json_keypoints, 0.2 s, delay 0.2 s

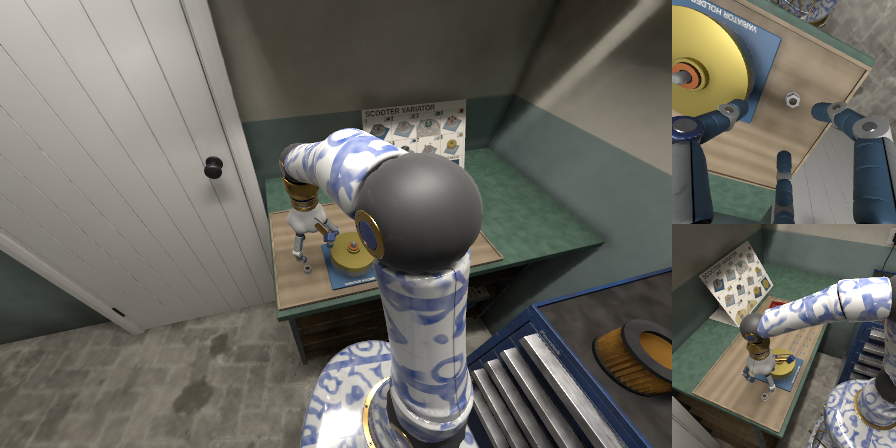R 441 147 121, -1 -1 -100, 1 100 -1, 71, tips 0 -49 147, 35 20 147, -36 21 147. Base. Head -8 47. Camera 19 140 645, 68 -10 -73, -14 -99 0
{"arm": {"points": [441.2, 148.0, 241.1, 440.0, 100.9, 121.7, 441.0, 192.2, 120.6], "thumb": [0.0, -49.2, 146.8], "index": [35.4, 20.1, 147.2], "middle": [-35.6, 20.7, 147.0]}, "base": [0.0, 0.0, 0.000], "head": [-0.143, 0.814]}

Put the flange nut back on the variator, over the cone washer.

{"arm": {"points": [439.5, 162.0, 211.5, 455.0, 134.7, 91.7, 423.4, 187.2, 91.4], "thumb": [0.0, -30.1, 146.9], "index": [23.3, 13.8, 147.2], "middle": [-23.9, 13.2, 147.0]}, "base": [0.0, -0.1, 0.000], "head": [-0.144, 0.814]}
